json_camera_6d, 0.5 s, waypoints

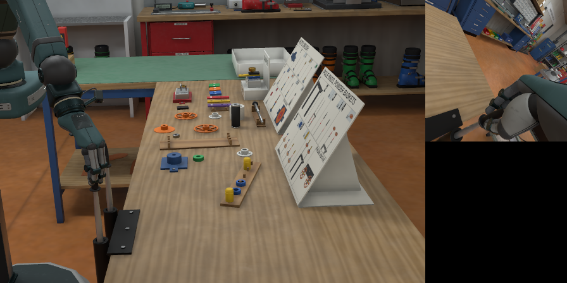R -248 75 1194, 3 95 30, 55 23 -80, 6, tips 14 34 124, 24 55 125, 6 55 125. Base. Camera 631, -2 -94 -33
{"arm": {"position": [-0.248, 0.075, 1.194], "rotation": [0.834, -0.193, 0.517, 0.551, 0.233, -0.801], "gripper": 0.006, "thumb": [0.014, 0.034, 0.124], "index": [0.024, 0.055, 0.125], "middle": [0.006, 0.055, 0.125]}, "base": [0.000, 0.000, 0.000]}

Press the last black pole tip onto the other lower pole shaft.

{"arm": {"position": [-0.248, 0.100, 1.204], "rotation": [0.834, -0.193, 0.517, 0.551, 0.242, -0.798], "gripper": 0.000, "thumb": [0.016, 0.046, 0.121], "index": [0.022, 0.048, 0.123], "middle": [0.006, 0.051, 0.123]}, "base": [0.000, 0.000, 0.000]}
